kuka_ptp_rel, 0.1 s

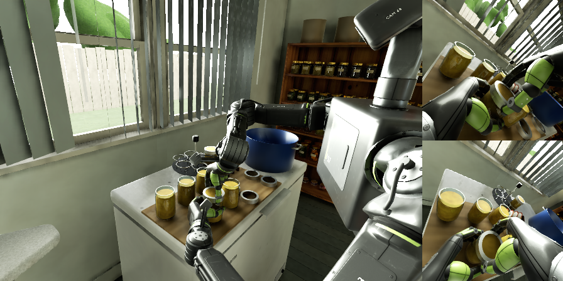R joints 86 15 -97 108 67 -116 153, 416 -74 110, 0 1 -100, 48 -88 -1, 66, tips 14 7 124, 23 88 125, 6 88 125, -10 43 56, -22 42 51. L joints 34 29 -61 88 125 -30 -3, 415 -75 65, -44 -87 -20, -89 45 0, 59, tips 15 -10 124, 21 -84 125, 4 -85 125, -12 -86 122, -27 -82 109. Torso joints 460. Base. Camera 309 562 527, 18 -92 -34, -98 -20 4

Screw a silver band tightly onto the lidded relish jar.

R: PTP_REL {A1 0.34, A2 -0.23, A3 -0.32, A4 -0.37, A5 0.73, A6 0.19, A7 0.87}
R: GRIP(51.1)
R: SET_thumb({thumb_x 1.0, thumb_y 0.3, thumb_z -0.1})
R: SET_middle({middle_x -0.3, middle_y -1.1, middle_z -0.8})
L: PTP_REL {A1 0.14, A2 -0.08, A3 -0.05, A4 -0.10, A5 -0.06, A6 -0.08, A7 0.00}
L: GRIP(44.4)
